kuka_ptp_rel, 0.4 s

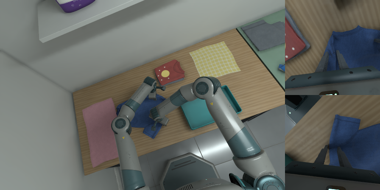R joints 101 0 -130 97 -82 50 139, 530 50 20, 0 0 -100, 75 66 0, 41. L joints 83 6 -102 55 91 -75 -62, 736 21 28, 1 0 -100, -93 37 -1, 33. Torso joints 718. Base. Camera 261 29 1207, 41 6 -91, -30 -93 -20

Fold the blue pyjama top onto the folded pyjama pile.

R: PTP_REL {A1 -1.89, A2 1.18, A3 2.14, A4 -0.27, A5 -2.17, A6 2.38, A7 0.34}
L: PTP_REL {A1 -0.21, A2 0.04, A3 -0.03, A4 -0.12, A5 -0.10, A6 0.18, A7 -0.12}
SET_torso({t1 -0.8})
